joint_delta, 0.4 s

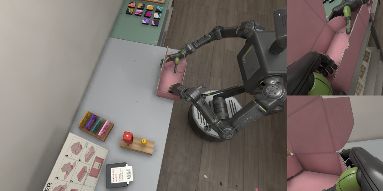R joints 21 39 -36 104 29 -14 66, 549 -100 878, 37 81 -45, 89 -17 43, 86, tips 27 -3 125, 20 97 125, 4 98 125, -12 92 122, -28 93 107. L joints 48 30 -34 101 64 -85 -13, 502 107 896, 1 -1 -100, -53 85 -2, 54, tips 15 -13 125, 21 -84 125, 4 -80 125, -12 -79 122, -27 -82 109. Torso joints 361. Base. Camera 717 649 2025, 1 -43 -90, -100 1 -1

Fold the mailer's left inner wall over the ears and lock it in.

R498497497493493504493504t488495499i501498501m500499500r500500500 L567478476325637438189506t500504500i500500500m500496500r499493499l499494500
